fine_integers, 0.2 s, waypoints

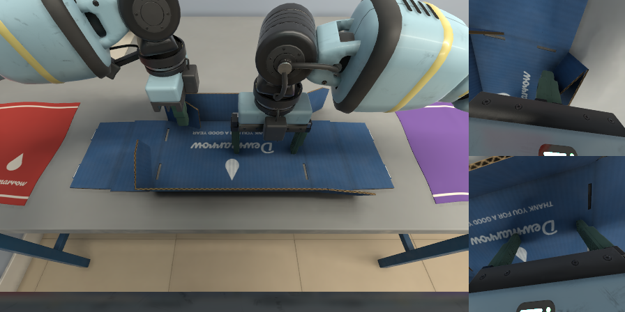R 486 -63 15, 1 0 -100, -1 -100 0, 105. L 538 106 41, 0 -1 -100, 100 0 0, 0. Base. Head 0 56. Camera 229 0 364, 56 0 -83, 0 -100 0
48637,-6253,1486,-31409,88,-153,10507,53848,10576,4112,22173,22145,-159,0,0,0,0,-4,9790

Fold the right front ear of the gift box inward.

48469,-6267,587,-31367,-46,-46,10534,52450,12277,6012,22178,22159,-181,18,-9,1,0,-3,9785
